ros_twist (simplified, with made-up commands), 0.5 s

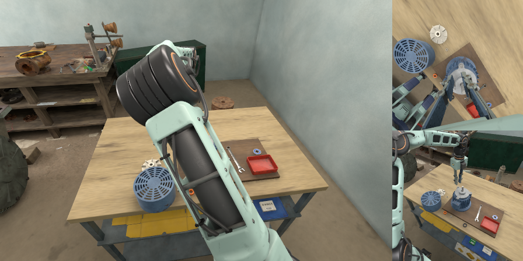R 584 90 235, -2 -1 -100, 95 -31 -1, 24. Base. Head -7 40. Camera 5 125 710, 76 -9 -65, -11 -99 0

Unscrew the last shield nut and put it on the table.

twist: {linear: {x: 0.034, y: 0.012, z: -0.054}, angular: {x: -0.01, y: 0.00, z: -0.32}}
gripper: {position: 0.024}
cmd_vel: {linear: {x: 0.000, y: 0.000}, angular: {z: 0.000}}
head: {pan: 0.00, tilt: 0.00}
